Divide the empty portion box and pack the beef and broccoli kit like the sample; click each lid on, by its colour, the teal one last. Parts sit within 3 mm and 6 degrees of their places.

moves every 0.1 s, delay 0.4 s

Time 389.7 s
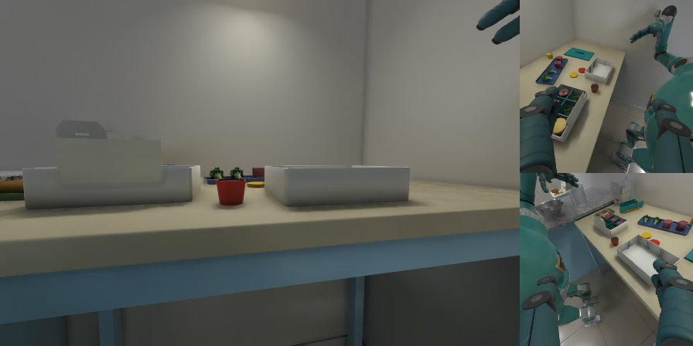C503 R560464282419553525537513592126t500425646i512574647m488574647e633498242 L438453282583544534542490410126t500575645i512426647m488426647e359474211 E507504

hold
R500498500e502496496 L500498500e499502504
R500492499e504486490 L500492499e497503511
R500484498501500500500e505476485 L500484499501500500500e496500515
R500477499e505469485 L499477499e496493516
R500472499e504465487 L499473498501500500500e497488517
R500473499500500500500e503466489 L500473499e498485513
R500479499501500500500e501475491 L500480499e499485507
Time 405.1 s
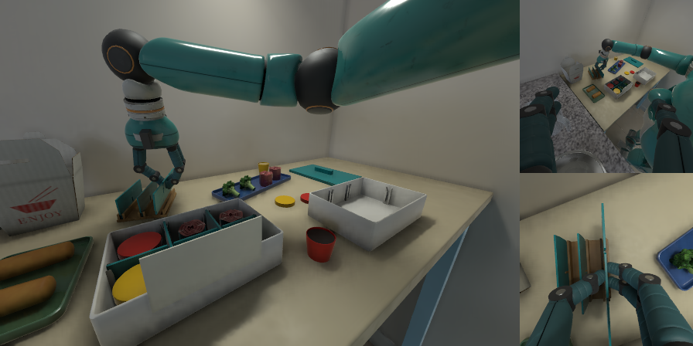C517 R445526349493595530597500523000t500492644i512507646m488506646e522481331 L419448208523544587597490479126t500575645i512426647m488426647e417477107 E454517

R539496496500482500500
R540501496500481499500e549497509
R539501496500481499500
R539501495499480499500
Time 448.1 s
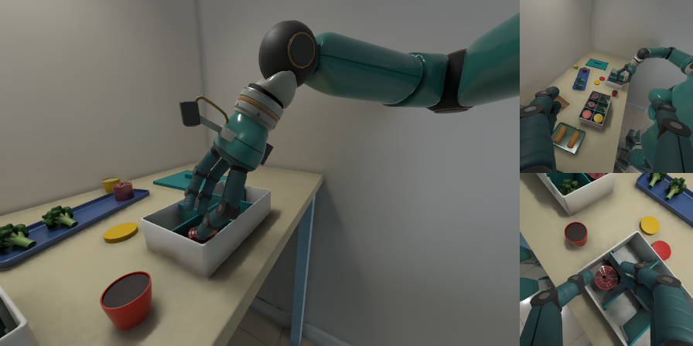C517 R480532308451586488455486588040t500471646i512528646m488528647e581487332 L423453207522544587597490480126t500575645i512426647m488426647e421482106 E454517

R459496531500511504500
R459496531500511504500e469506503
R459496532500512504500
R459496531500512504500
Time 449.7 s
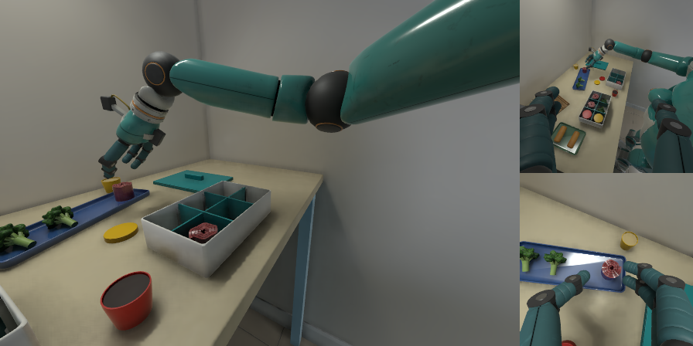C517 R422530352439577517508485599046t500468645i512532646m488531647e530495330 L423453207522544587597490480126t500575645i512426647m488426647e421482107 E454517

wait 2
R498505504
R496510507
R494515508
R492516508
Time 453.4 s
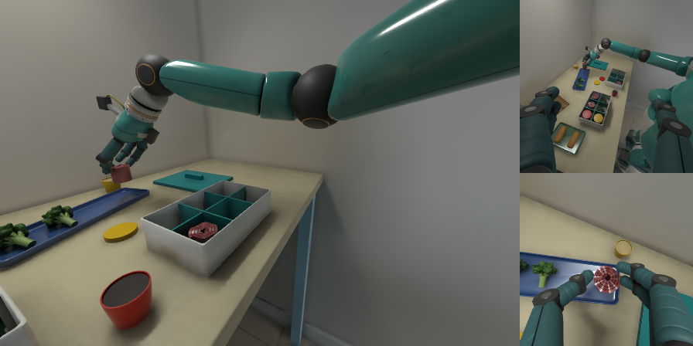C517 R419523355438576516506484599034t500473646i512522646m488526647e527492330 L423453207523544587597490480126t500575645i512426647m488426647e421482107 E454517

R550502478499490500500
R550503477500489499500
R551503477500489499500
R550502477499489500500e552490496
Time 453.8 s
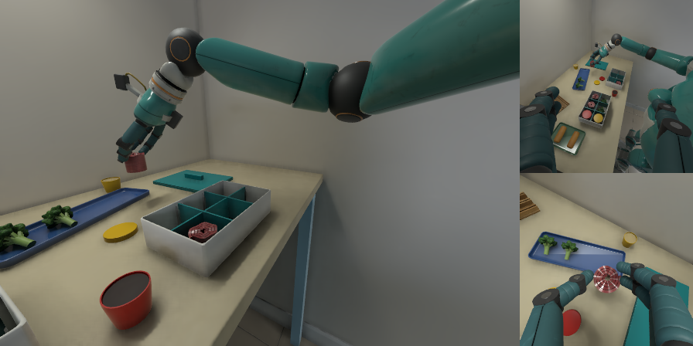C517 R438519347436576508494484599034t500473646i512522646m488526647e547492335 L423453207523544587597490480126t500575645i512426647m488426647e421482107 E454517

R550502477499489500500
R550502478499489500500
R550504478499489500500
R547504479500490500500
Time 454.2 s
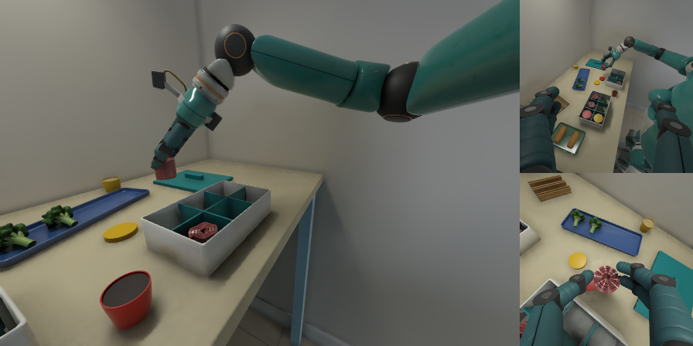C517 R459520336436576498479484596034t500473646i512522646m488526647e569490334 L423453207523544587597490480126t500575645i512426647m488426647e421482107 E454517

R542506481500491499500
R530508486499493499500
R518510492499496500500
R507507497
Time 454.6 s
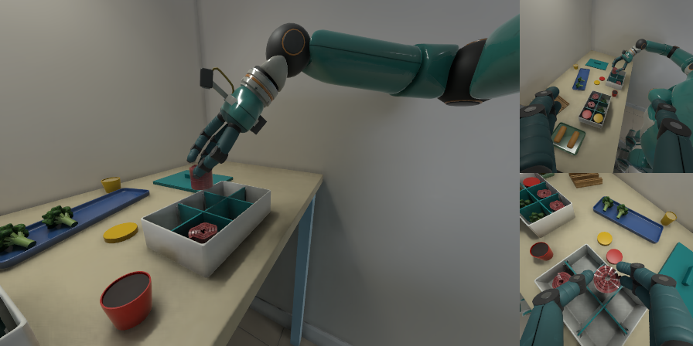C517 R480521327436576489464484592034t500473646i512522646m488526647e591482329 L423453207523544587597490480126t500575645i512426647m488426647e421482107 E454517

R502503499
hold
hold
R500506500
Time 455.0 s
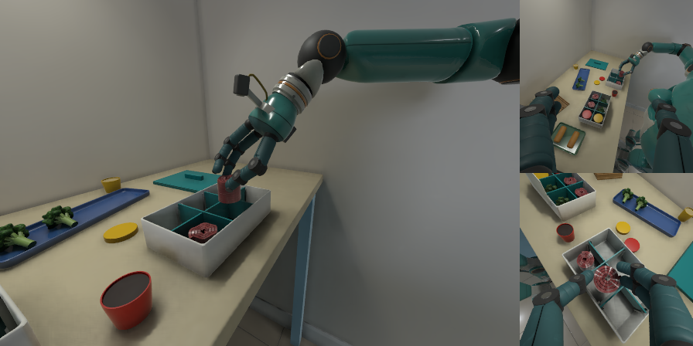C517 R489524322438576484458484589034t500473646i512522646m488526647e599477324 L423453208523544587597490480126t500575645i512426647m488426647e421482107 E454517

R500513500
R500517500
R500517500
R500516500
R500514500
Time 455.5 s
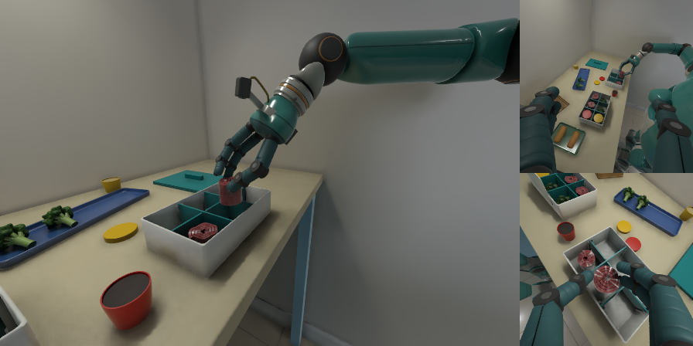C517 R489526322438576484458485589034t500473646i512522646m488526647e599478324 L423453207522544587597490480126t500575645i512426647m488426647e421482107 E454517

R500508500
hold
hold
R500500500t500503499m500497499
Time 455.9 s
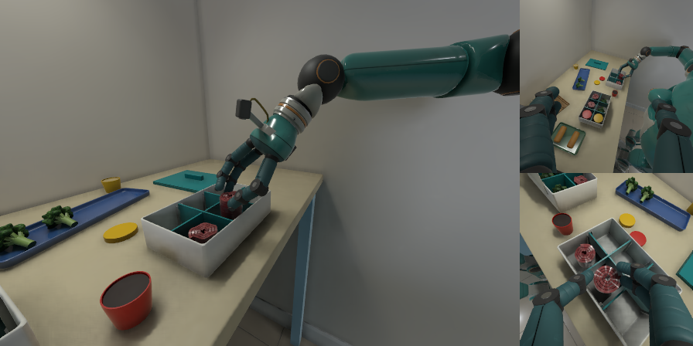C517 R489533322438577484458485589034t500473646i512522646m488526647e599482324 L423453207522544587597490480126t500575645i512426647m488426647e421482107 E454517

Rt500501500m500499500
Rt500499500i500501500m500501500
Rt500497500i500503500m500502500
Rt500497500m500502500
Rm500502500
Ri500503500m500500499
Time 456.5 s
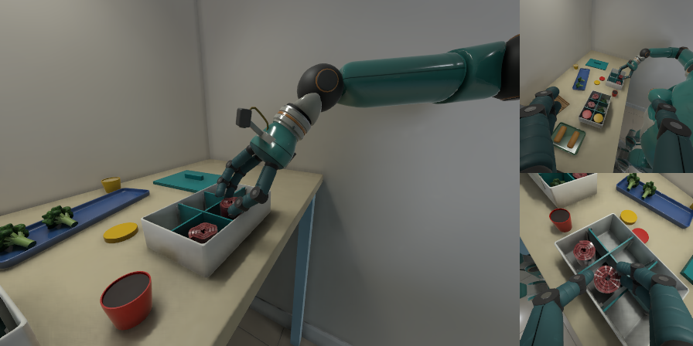C517 R489535322438577484458485589034t500473646i512522646m488527647e599483324 L423453207522544587597490480126t500575645i512426647m488426647e421482107 E454517

Rt500501499i500503500
Rm500499500
Rt500501500
hold
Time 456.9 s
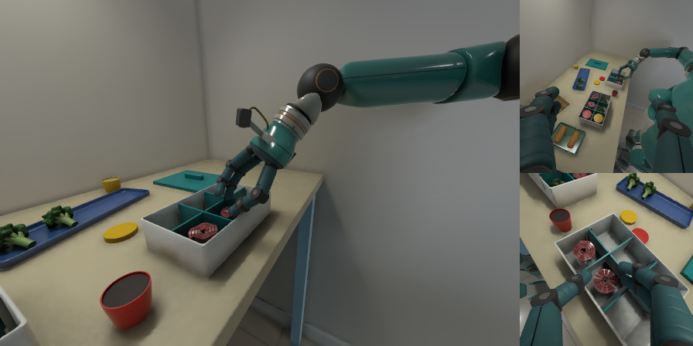C517 R489535322438577484458485589039t500470646i512525646m488529647e599483324 L423453207522544587597490480126t500575645i512426647m488426647e421482107 E454517

R500499500 Lt500496500i500504500m500504500
R500493500 Lt500488500i500512500m500512500
R500486500 Lt500488500i500512500m500512500
R500483500 Lt500490500i500511500m500511500
R501484500e501487500 Lt500493500i500511500m500511500
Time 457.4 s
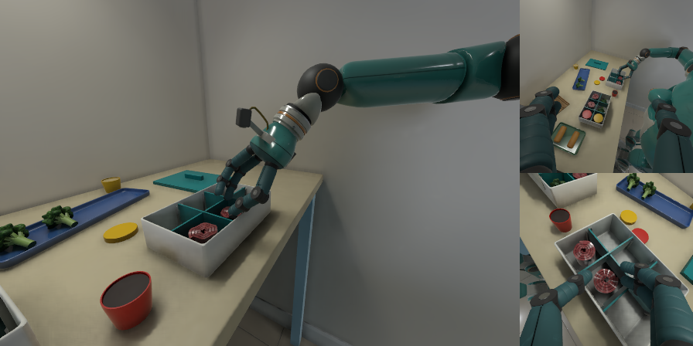C517 R489534322438577484458485589039t500471646i512527646m488528647e599483324 L423453207522544587597490480126t500574646i512427647m488427647e421482107 E454517

R500490500e501490500 Lt500495500i500511500m500511500
Lt500495500i500511500m500511500
Lt500494500i500511500m500511500
Lt500492500i500511500m500511500
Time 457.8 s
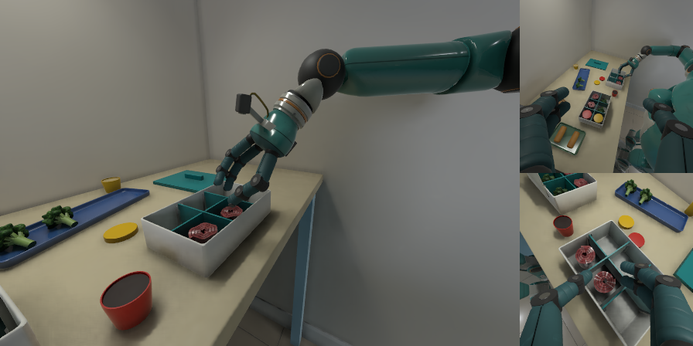C517 R489528322438577484458485590039t500471646i512527646m488528647e599479324 L423453207522544587597490480100t500560646i512443647m488443647e421482107 E454517

Lt500491500i500511500m500511500
Lt500491500i500512500m500512500
Lt500491500i500505500m500505500
Lt500491500i500505500m500505500 B500498495
